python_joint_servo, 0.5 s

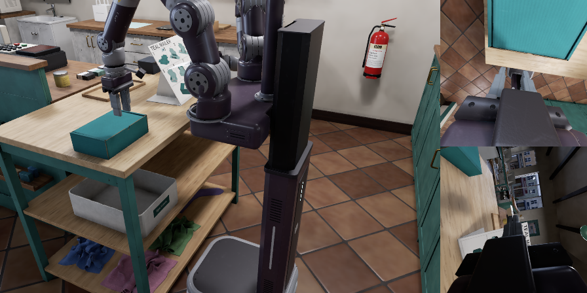R joints 58 26 43 128 -88 -90 -107, 352 -228 218, 86 51 -1, 0 1 100, 0. L joints 0 15 14 117 0 34 0, 387 193 163, 0 0 -100, 1 -100 0, 35. Torso joints 776. Base. Camera -361 994 602, 38 -79 -49, -90 -43 0
right.servo_j([1.004, 0.446, 0.749, 2.237, -1.543, -1.574, -1.867])
right.gripper.move(0.000)
left.servo_j([0.007, 0.257, 0.253, 2.046, 0.004, 0.588, -0.004])
left.gripper.move(0.035)
torso.move(0.776)
base.move(0.000, 0.000, 0.000)

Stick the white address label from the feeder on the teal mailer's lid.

right.servo_j([1.004, 0.447, 0.748, 2.235, -1.544, -1.574, -1.865])
left.servo_j([0.006, 0.257, 0.253, 2.046, 0.003, 0.588, -0.002])
base.move(-0.001, 0.023, -0.001)
